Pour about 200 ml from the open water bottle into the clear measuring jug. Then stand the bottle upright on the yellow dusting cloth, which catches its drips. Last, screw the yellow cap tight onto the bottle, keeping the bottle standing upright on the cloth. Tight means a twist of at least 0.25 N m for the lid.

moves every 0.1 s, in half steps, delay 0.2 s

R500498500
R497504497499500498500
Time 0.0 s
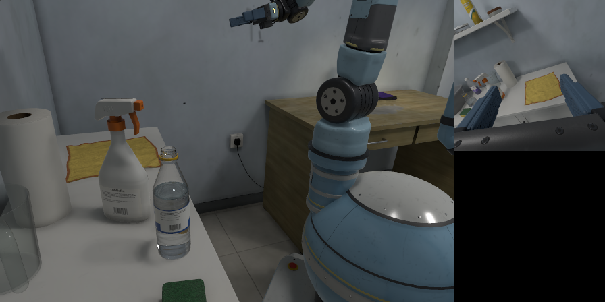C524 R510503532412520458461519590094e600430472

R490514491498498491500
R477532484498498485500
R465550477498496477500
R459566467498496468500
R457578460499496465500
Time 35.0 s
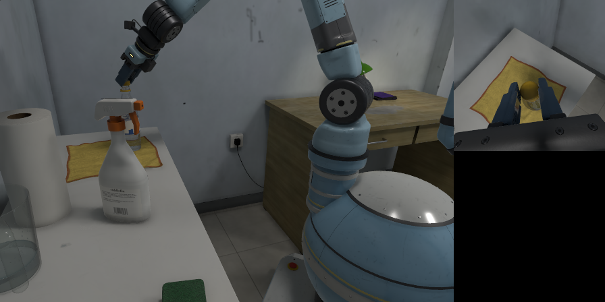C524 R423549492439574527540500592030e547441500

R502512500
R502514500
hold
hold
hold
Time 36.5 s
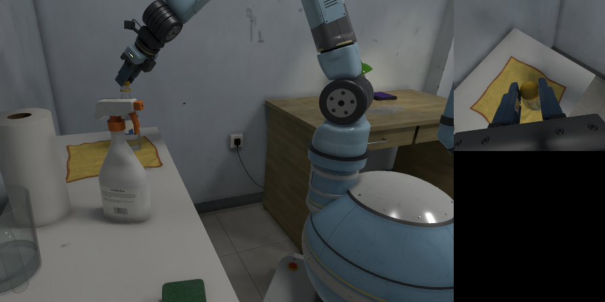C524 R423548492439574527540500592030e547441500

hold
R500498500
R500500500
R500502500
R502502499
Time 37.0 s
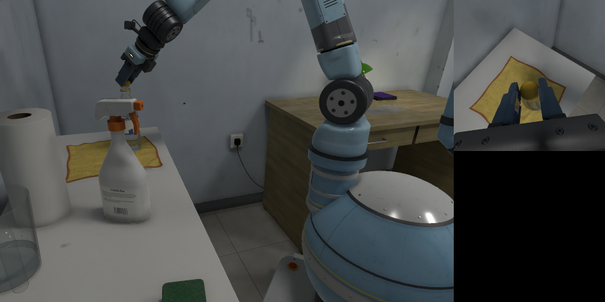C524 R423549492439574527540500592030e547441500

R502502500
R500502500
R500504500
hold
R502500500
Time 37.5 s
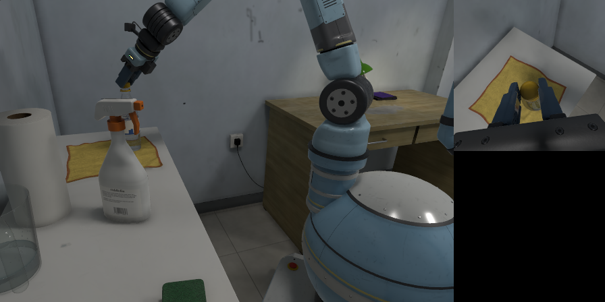C524 R423550492439574527540500592030e546441500

hold
hold
hold
R500498500500500500516
hold
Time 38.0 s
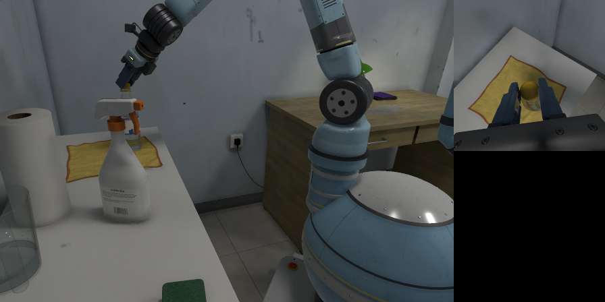C524 R423551492439574527540500592030e546441500

hold
hold
hold
R502498499499498496500
R502498499498494491500
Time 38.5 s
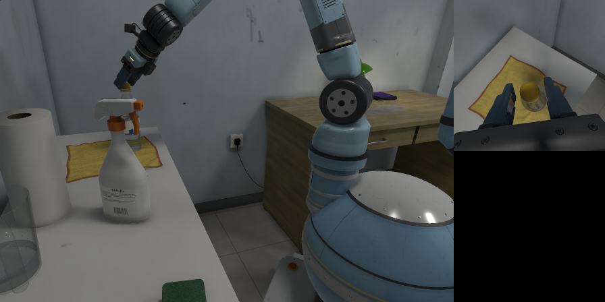C524 R423551493439574527540500592046e545441500

R502498500498490483500
R502498499498484477500
R502498499497480472500
R503496497495478472500
R502496499493478469500
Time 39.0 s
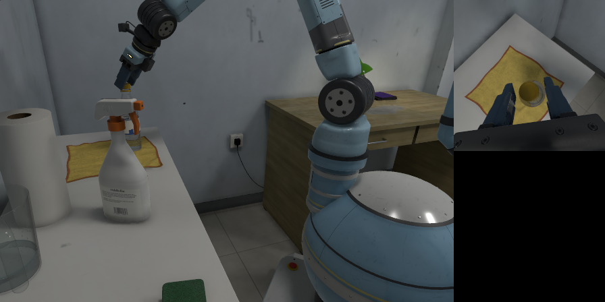C524 R423551492448583520531497595046e545443505

R504496499496478468500
R502498499496478468500
R502498499496478468500
R502498500496480468500
R502496499495480470500e457546541
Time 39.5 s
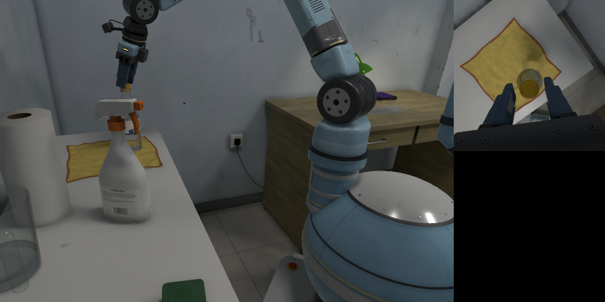C524 R424551492471595508510495599046e538451521

R502496499495480472500
R502496500496482474500
R502496499497488481500
R502496500499486487500
R502496500500456494500
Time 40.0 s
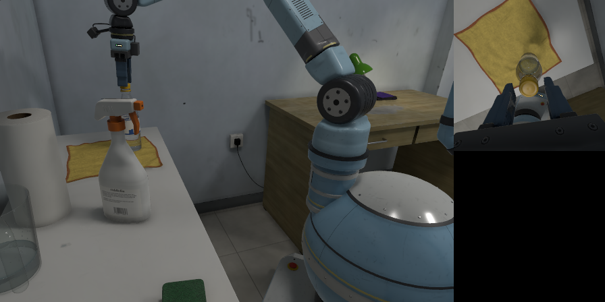C524 R424550492496600501491499600046e527462530

R500498500500422498500
R501498502500406500500
R502498499500402500500
R502498499500402500500
R500498498500402500500
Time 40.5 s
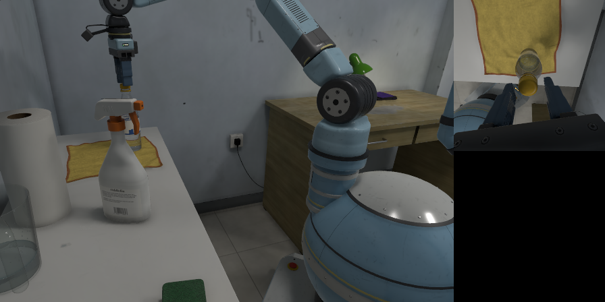C524 R424550492500600500438500578046e523469537

R500496498500402500500
R502496500500402500500
R502498500500402500500
R500498500500402500500
R500498498500402500500
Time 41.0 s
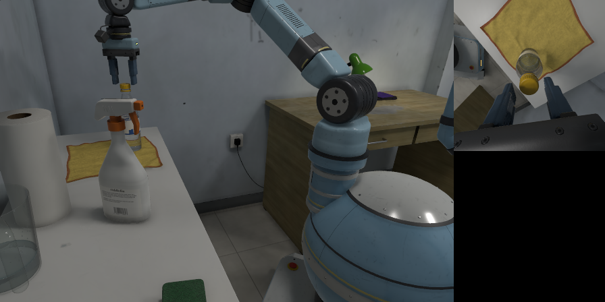C524 R424550492500600500401500489046e520481548

R502498500500402500500e484546529
R502498500500402500500e485548527
R502498500500410500500e486542521
R502496499500444500500
R502496499500480500500
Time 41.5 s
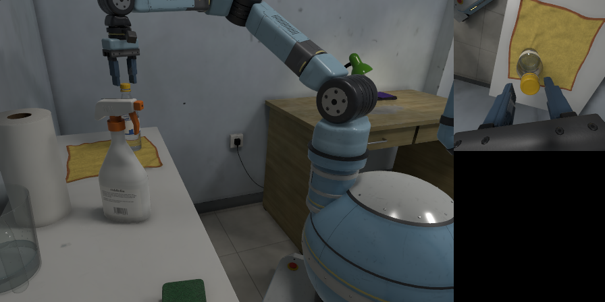C524 R424550492500600500440500420046e517490554

R500496498
hold
hold
hold
R500498498500500500460
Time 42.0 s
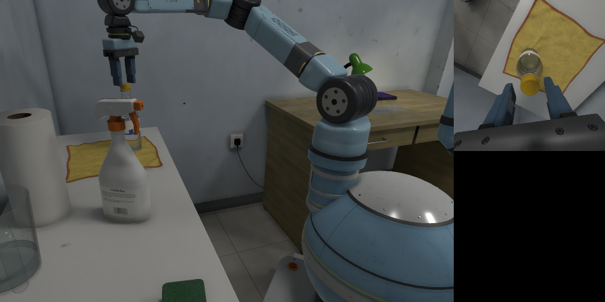C524 R424550492500600500454500411046e515493555

R500498498500500500460
R500496498500500500460
R500496500500500500464
hold
hold
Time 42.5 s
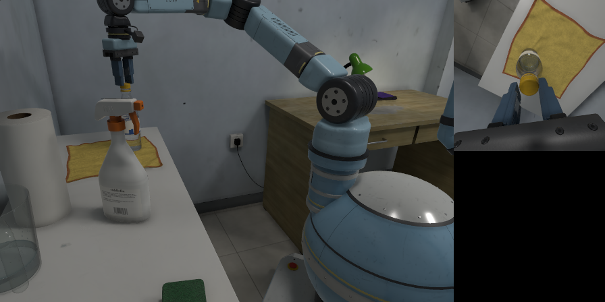C524 R424550492500600500454500411030e515493555

R502496499
hold
hold
hold
R502506500
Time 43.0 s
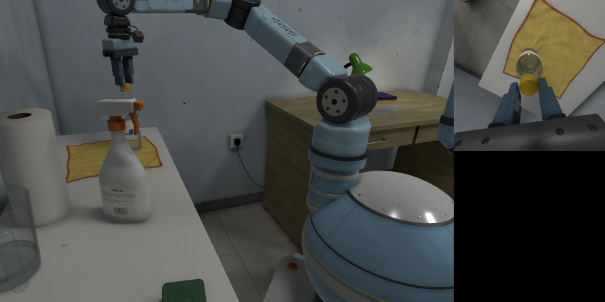C524 R424550492500600500454500411030e515493555

R502514500
R500518500
R500522500500506500500
R500524500500544500500
R502522500500586500500
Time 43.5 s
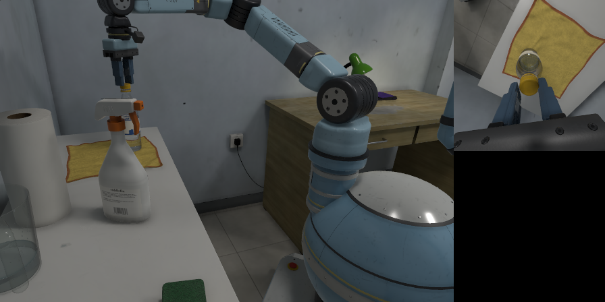C524 R424551492500600500454500411030e515493555

R502522500500604500500
R500522502500608500500e509468482
R500522502498610500500
R500522502498610500500
R500522500500610500500
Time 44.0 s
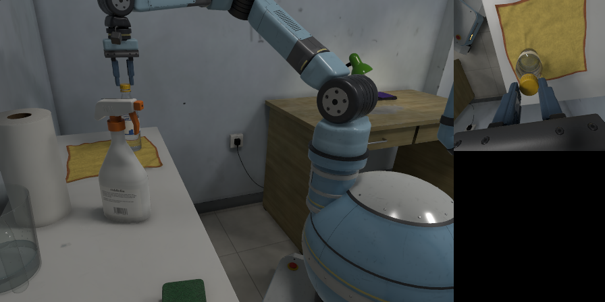C524 R424551492500600500402500482030e519483549

R500522500500608500500
R502522500500608500500
R501522502500610500500
R500522500500610500500
R500522500500610500500
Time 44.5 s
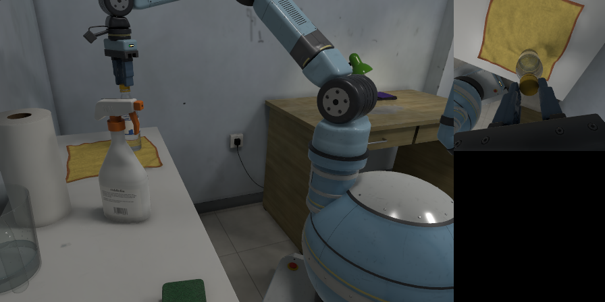C524 R424551492500600500424500565030e522473541

R501522502500610500500
R501522502500610500500
R501522502500608500500
R500522502500608498500
R500522500498610500500
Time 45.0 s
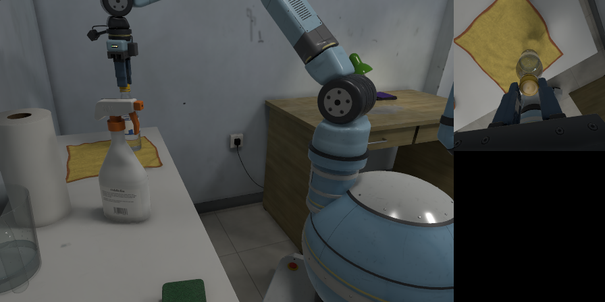C524 R424551492499600500515500599030e525463529

R500522500498610500500
R502522500500610500500
R500522502498610500500e496490468
R500522500498610500500e495492470
R500522500498608500500
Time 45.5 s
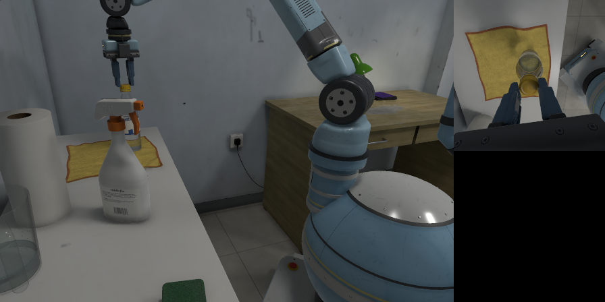C524 R424551492500600501591500541030e526456517

R502522500500608500500
R501522502500602500500
R502522500500566500500
R502524500500526500500
R502532500498512500500
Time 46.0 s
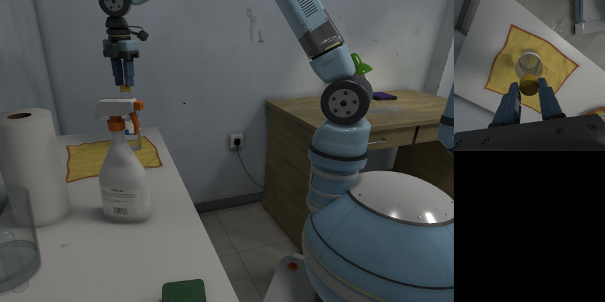C524 R424551492500600500587500451030e526453507

R500540500498514500500e486512513
R500542500e486514515
Re487512511
R502542500500502498500
hold
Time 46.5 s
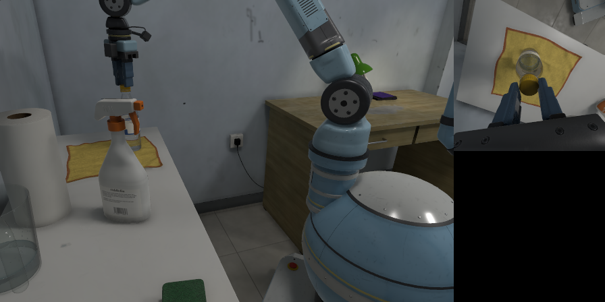C524 R424551492499600500582501442030e526453507

hold
hold
R501532502
R501524502e492510515
R502522500e494510517
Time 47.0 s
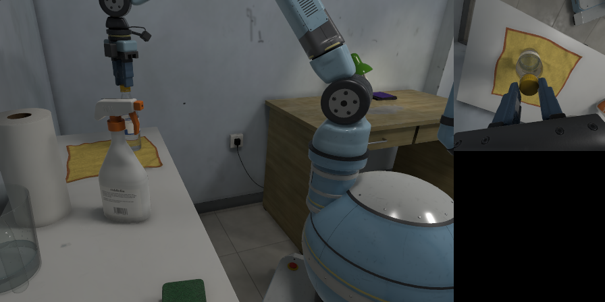C524 R424551492499600500581501442030e526453507

R502524500
R502532500500508498500
R502540500500512498500e487512511
R502542500500510498500
hold
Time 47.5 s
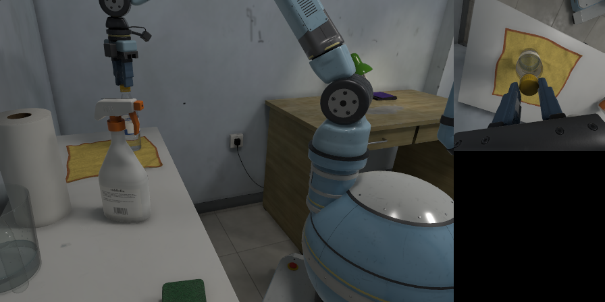C524 R424551492499600500579501439030e526453509

hold
hold
R501532502
R501524502e494508515
R503522503e494510517
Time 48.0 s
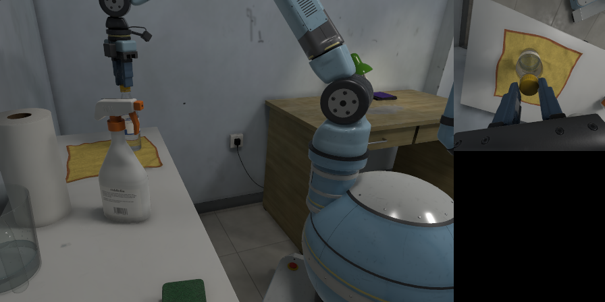C524 R424551492499600500578501437030e526454509

R503524503500502500500
R502532500500508500500
R502540500500512498500e485514511
R502542500
R501542502
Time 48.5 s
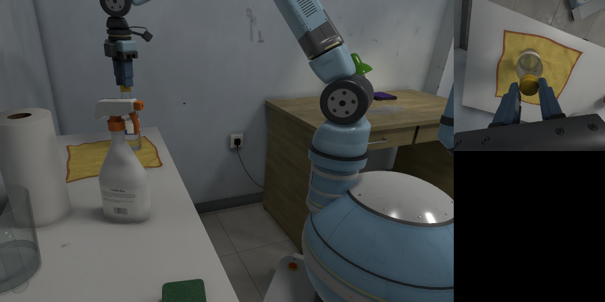C524 R424551492499600500575501434030e526454511

hold
hold
R501532502
R501524502
R502522500500502500500
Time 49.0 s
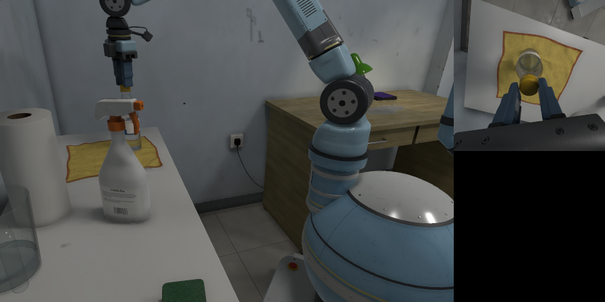C524 R424551492500600500574500433030e526455512

R502524500500502500500
R502532500500508498500
R501540502500512498500
R501542502500510498500
hold
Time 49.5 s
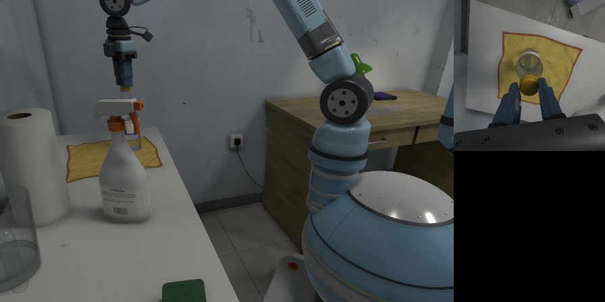C524 R424551492499600500571501429030e526454511

hold
R501532502
R502524500
R502522500
R502524500500502500500
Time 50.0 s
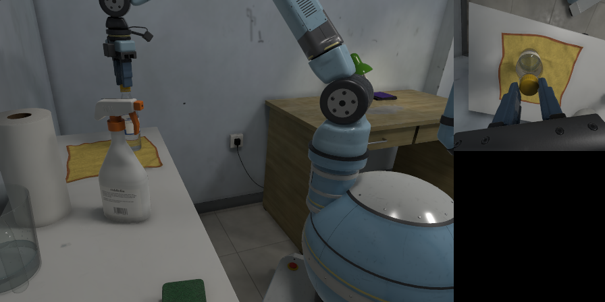C524 R424551492500600500569500428030e526454511

R501532502500508500500
R501540502500512500500
R502542500
R502542500500504498500
hold
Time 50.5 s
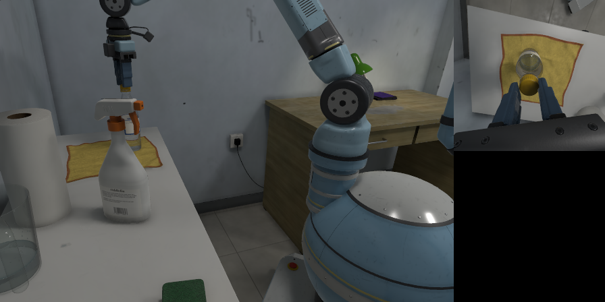C524 R424551492499600500565501424030e526454511

hold
hold
R501532502
R501524502
R502522500
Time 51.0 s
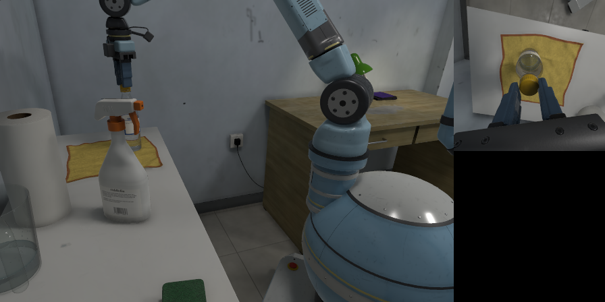C524 R424551492499600501565501424030e526454510

R502524500500502500500
R502532500500508500500
R502540500499512498500
R502542500500510498500
R501542502
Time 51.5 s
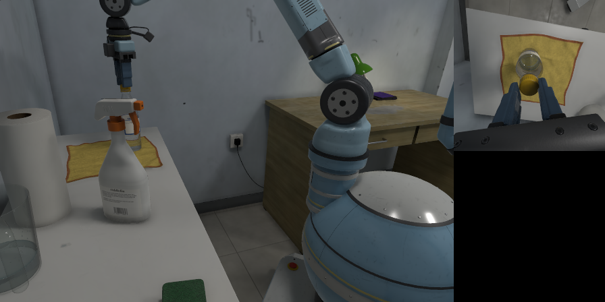C524 R424551492499600500562501421030e526454510

hold
hold
hold
R501532502
R501524502
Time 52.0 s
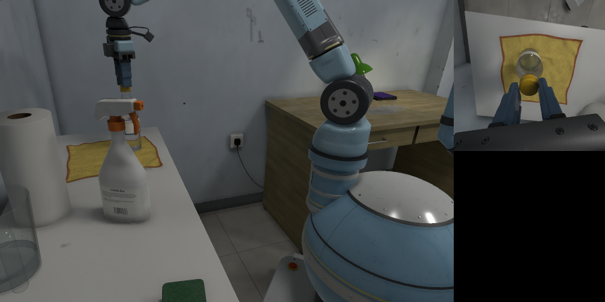C524 R424551492499600500560501420030e526454510

R501522502
R502524500500502500500
R502532500500508500500
R501540502500512498500
R501542502499510498500
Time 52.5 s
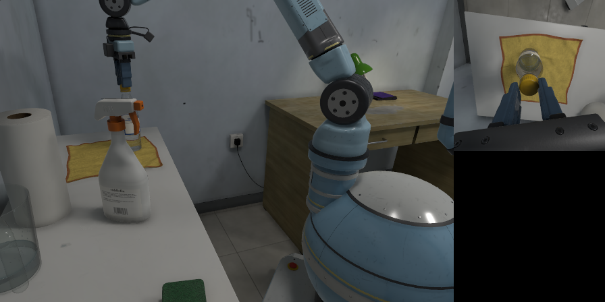C524 R424551492499600500558501419030e526453509

hold
hold
R502542500500500498500
hold
hold
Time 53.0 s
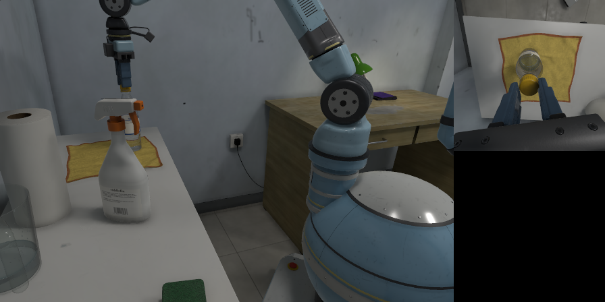C524 R424552492499600500555500416030e526454509

R501532502
R501524502
R502522500
R502524500500502500500
R502532500500508500500
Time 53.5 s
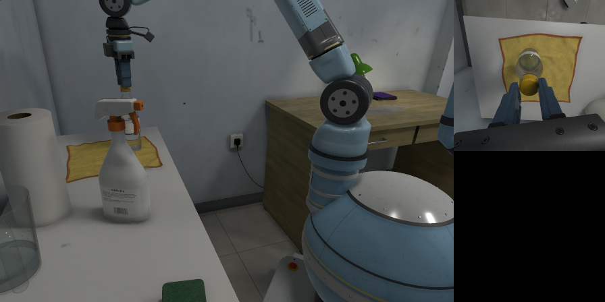C524 R424551492500600500555500417030e526453509

R502540500500512498500
R502542500500510498500
hold
hold
hold
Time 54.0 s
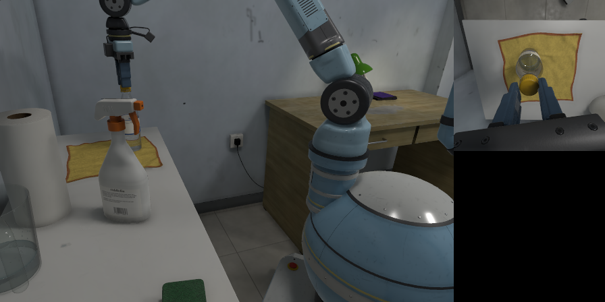C524 R424551492499600500550501413030e526453508

R500532502
R500524500
R502522500
R502524500
R502532500498508500500
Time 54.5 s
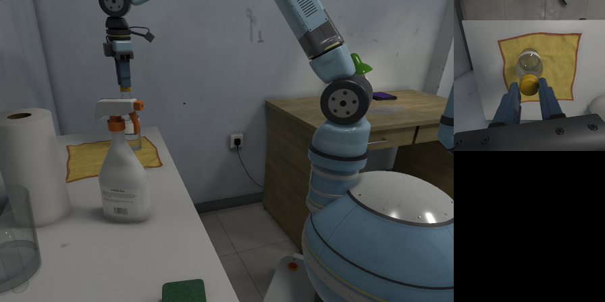C524 R424551492500600500550501413030e526453508

R502540500499514498500
R502542500
hold
hold
R502532500
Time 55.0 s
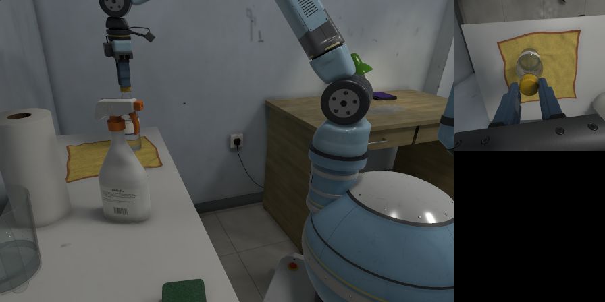C524 R424551492499600500545501411030e526453508

R502524500
R502522500
R502524500500502500500
R502532500500508500500
R502540500499512498500
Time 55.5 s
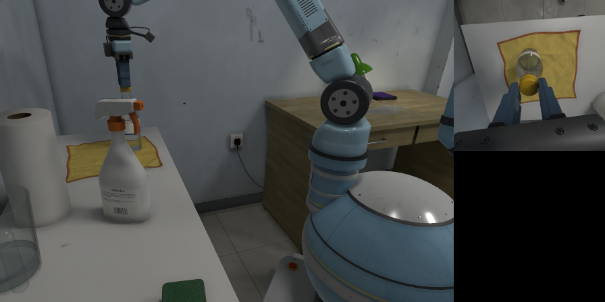C524 R424551492499600500544501410030e527453507

R501542502499510498500
hold
R502542500
hold
hold
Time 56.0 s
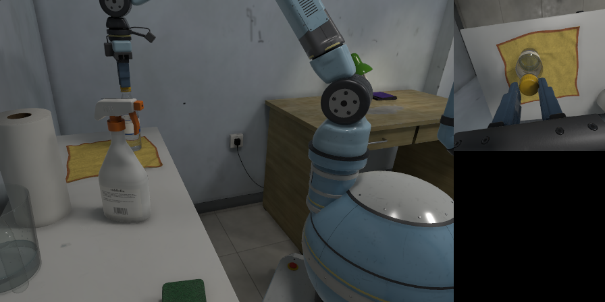C524 R424552492499600500539500408030e526453507

R502532500
R502524500
R502522500
R502524500500502498500
R500532500500508498500
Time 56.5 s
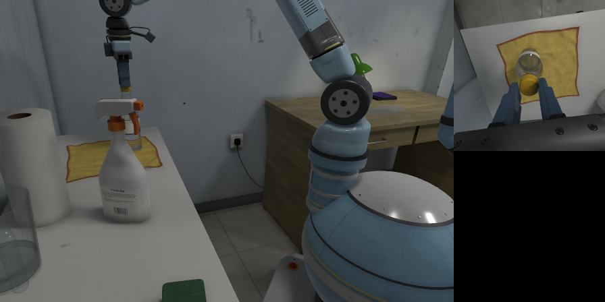C524 R424551492499600500539500408030e527453507

R500540500499512498500
R502542500499510498500
hold
R502542500
hold
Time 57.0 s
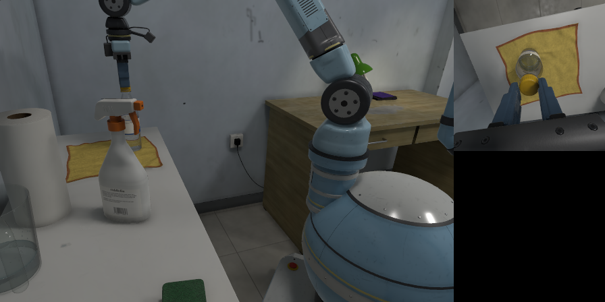C524 R424552492499600500533500406030e526453506

hold
R502532500
R502520500
R502510500
R502500500500500500520
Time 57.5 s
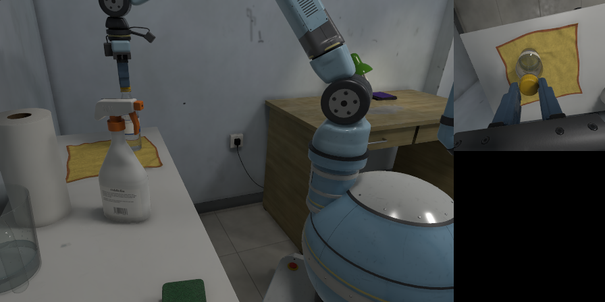C524 R424551492500600500533500406030e526453506

hold
R502500499
hold
R502496500500502500510
R508488502
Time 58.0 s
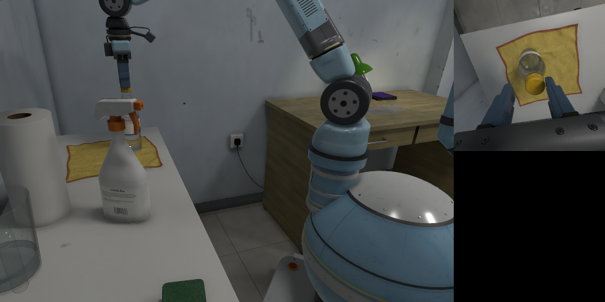C524 R424551492500600500533500406050e527452506

R519476505
R546470514
R572472525e567464505
R583476530e576464511
R581482529e573468512
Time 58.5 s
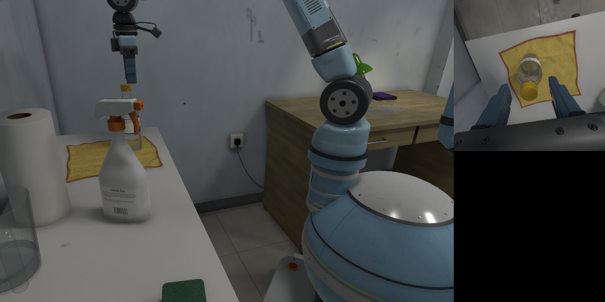C524 R433547495500600500533500405060e536447506

R565486521e558478509
R544490513e538486506
R521494505e517494504
R508496502
hold
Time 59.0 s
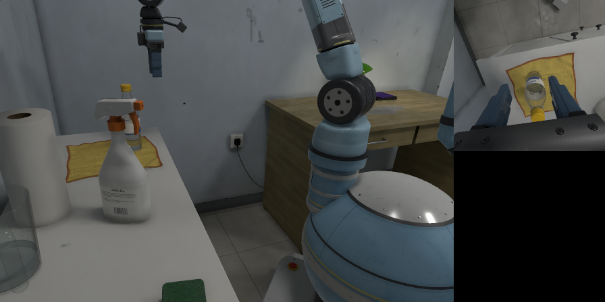C524 R447544500500600500532500405060e549442508

hold
hold
hold
hold
hold
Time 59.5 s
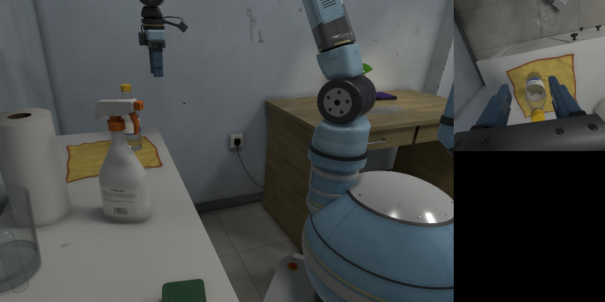C524 R447544500500600500532500405060e550441508

hold
hold
hold
hold
hold
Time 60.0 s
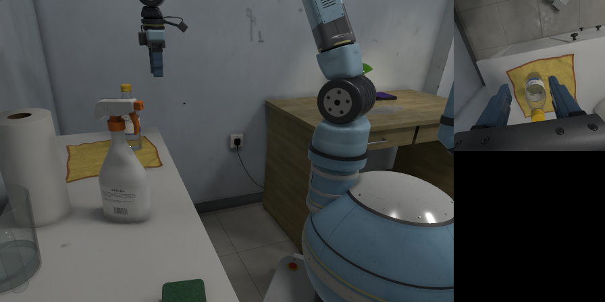C524 R447544500500600500532500405060e550441508

hold
hold
hold
hold
hold
